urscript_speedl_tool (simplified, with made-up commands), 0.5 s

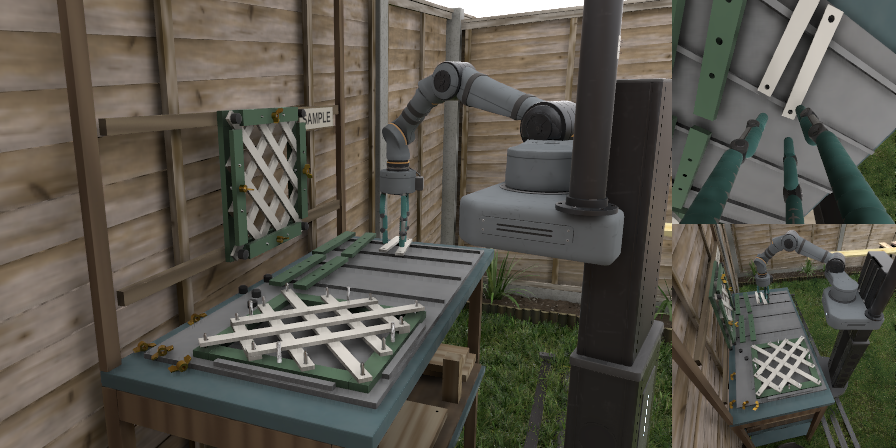R 168 407 1579, -1 100 0, 67 1 74, 51. Base. Camera 476, 0 22 98, 100 1 0

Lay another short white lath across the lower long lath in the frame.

speedl(in_tool([0.003, 0.012, 0.000, 0.00, 0.00, 0.44]), a=5)
rq_move(153)
set_base([0.000, 0.000, 0.000])
